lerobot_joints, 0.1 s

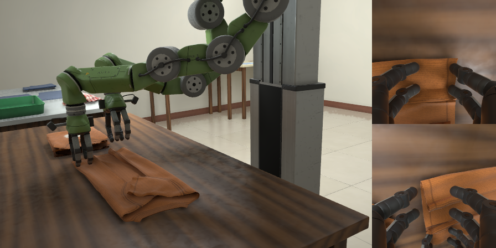R joints 7 -27 70 69 136 151 17, 436 -170 841, -2 30 -95, -17 94 30, 46, tips 18 -31 147, 18 31 147, -18 31 147, -18 -31 147. L joints -33 38 33 17 34 -107 164, 568 -116 799, 0 0 -100, 12 -99 0, 42, tips 18 29 146, 18 -29 146, -18 -29 147, -18 30 146. Torso joints 661. Base. Camera 592 994 1156, -32 -92 -24, -94 34 -5
{"right_j1.pos": 7.3, "right_j2.pos": -27.2, "right_j3.pos": 70.4, "right_j4.pos": 69.0, "right_j5.pos": 135.6, "right_j6.pos": 151.5, "right_j7.pos": 17.0, "right_grip.pos": 36, "right_thumb_x.pos": 18.5, "right_thumb_y.pos": -30.6, "right_thumb_z.pos": 146.8, "right_index_x.pos": 18.4, "right_index_y.pos": 31.0, "right_index_z.pos": 147.0, "right_middle_x.pos": -18.4, "right_middle_y.pos": 30.9, "right_middle_z.pos": 146.9, "right_ring_x.pos": -18.4, "right_ring_y.pos": -30.6, "right_ring_z.pos": 146.8, "left_j1.pos": -32.7, "left_j2.pos": 37.9, "left_j3.pos": 33.4, "left_j4.pos": 17.2, "left_j5.pos": 34.1, "left_j6.pos": -107.1, "left_j7.pos": 163.9, "left_grip.pos": 33, "left_thumb_x.pos": 18.2, "left_thumb_y.pos": 29.0, "left_thumb_z.pos": 146.5, "left_index_x.pos": 18.4, "left_index_y.pos": -28.9, "left_index_z.pos": 146.3, "left_middle_x.pos": -18.4, "left_middle_y.pos": -29.0, "left_middle_z.pos": 146.5, "left_ring_x.pos": -18.4, "left_ring_y.pos": 29.7, "left_ring_z.pos": 146.5, "t1.pos": 661.2, "forward.pos": 0.0, "left.pos": 0.0, "turn_left.pos": 0.0}

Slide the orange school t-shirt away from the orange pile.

{"right_j1.pos": 7.3, "right_j2.pos": -27.2, "right_j3.pos": 70.5, "right_j4.pos": 69.0, "right_j5.pos": 135.5, "right_j6.pos": 151.5, "right_j7.pos": 17.0, "right_grip.pos": 36, "right_thumb_x.pos": 18.5, "right_thumb_y.pos": -30.7, "right_thumb_z.pos": 146.7, "right_index_x.pos": 18.4, "right_index_y.pos": 31.1, "right_index_z.pos": 146.9, "right_middle_x.pos": -18.4, "right_middle_y.pos": 31.0, "right_middle_z.pos": 146.9, "right_ring_x.pos": -18.4, "right_ring_y.pos": -30.8, "right_ring_z.pos": 146.8, "left_j1.pos": -32.3, "left_j2.pos": 36.5, "left_j3.pos": 34.6, "left_j4.pos": 17.5, "left_j5.pos": 34.3, "left_j6.pos": -107.7, "left_j7.pos": 163.8, "left_grip.pos": 27, "left_thumb_x.pos": 18.2, "left_thumb_y.pos": 24.0, "left_thumb_z.pos": 146.5, "left_index_x.pos": 18.4, "left_index_y.pos": -24.9, "left_index_z.pos": 146.3, "left_middle_x.pos": -18.4, "left_middle_y.pos": -24.0, "left_middle_z.pos": 146.5, "left_ring_x.pos": -18.4, "left_ring_y.pos": 25.5, "left_ring_z.pos": 146.5, "t1.pos": 661.1, "forward.pos": 0.0, "left.pos": 0.1, "turn_left.pos": 0.0}
